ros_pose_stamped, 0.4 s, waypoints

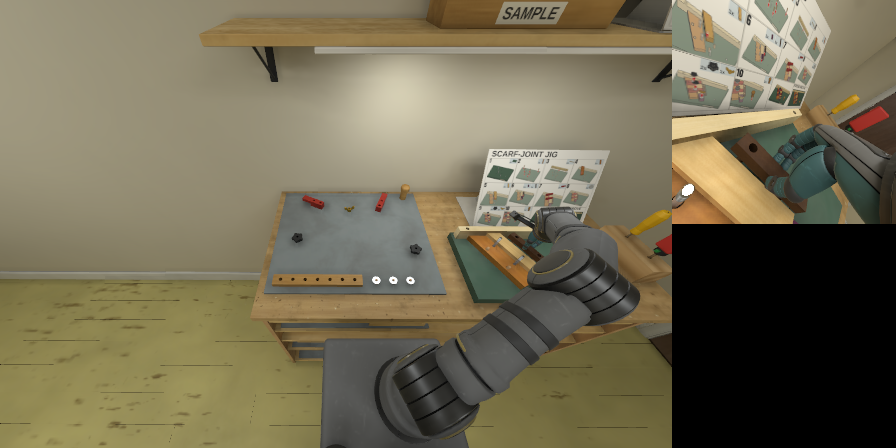R 449 -472 950, 2 1 -100, 40 -92 0, 17, tips 13 25 104, 20 53 105, 6 54 104. Base. Head 0 49. Camera 18 157 1545, 66 0 -75, 0 -100 0
pose: {position: {x: 0.4486, y: -0.4723, z: 0.9500}, orientation: {x: -0.979, y: -0.205, z: -0.012, w: 0.000}}
gripper: {position: 0.0165}
thumb: {thumb_x: 0.0132, thumb_y: 0.0245, thumb_z: 0.1042}
index: {index_x: 0.0200, index_y: 0.0534, index_z: 0.1053}
middle: {middle_x: 0.0056, middle_y: 0.0539, middle_z: 0.1045}
base: {forward: 0.0000, left: 0.0000, turn_left: 0.000}
head: {pan: 0.000, tilt: 0.849}

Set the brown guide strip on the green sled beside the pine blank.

pose: {position: {x: 0.4484, y: -0.4720, z: 0.9557}, orientation: {x: -0.979, y: -0.205, z: -0.012, w: 0.001}}
gripper: {position: 0.0018}
thumb: {thumb_x: 0.0147, thumb_y: 0.0358, thumb_z: 0.1011}
index: {index_x: 0.0191, index_y: 0.0474, index_z: 0.1034}
middle: {middle_x: 0.0053, middle_y: 0.0500, middle_z: 0.1030}
base: {forward: 0.0000, left: 0.0001, turn_left: 0.000}
